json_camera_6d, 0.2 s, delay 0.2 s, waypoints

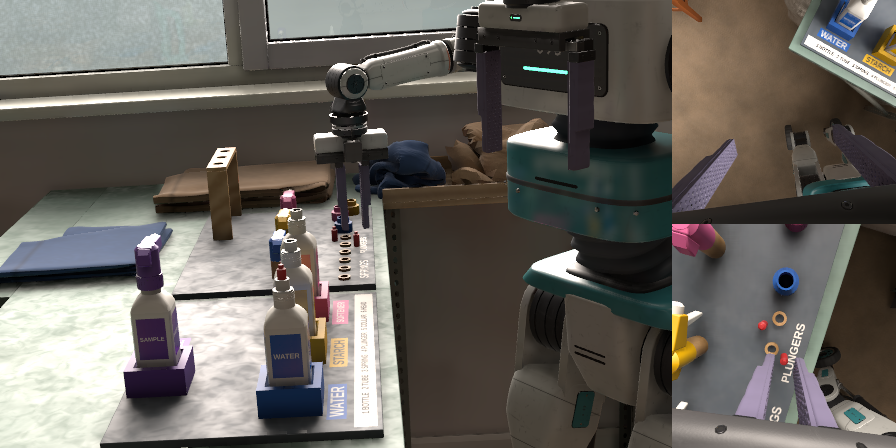R 35 -4 2031, 6 96 27, 99 -9 7, 26. L 226 -85 1266, 6 96 27, -57 -19 80, 128. Base. Camera 610, -6 -96 -27
{"right": {"position": [0.035, -0.004, 2.031], "rotation": [-0.095, -0.268, 0.959, 0.994, -0.086, 0.074], "gripper": 0.026}, "left": {"position": [0.226, -0.085, 1.266], "rotation": [-0.822, 0.204, -0.532, -0.566, -0.191, 0.802], "gripper": 0.128}, "base": [0.000, 0.000, 0.000]}

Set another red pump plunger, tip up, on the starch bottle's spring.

{"right": {"position": [0.037, 0.017, 2.037], "rotation": [-0.091, -0.267, 0.959, 0.994, -0.085, 0.071], "gripper": 0.026}, "left": {"position": [0.226, -0.086, 1.266], "rotation": [-0.822, 0.204, -0.532, -0.566, -0.191, 0.802], "gripper": 0.128}, "base": [0.000, 0.000, 0.000]}
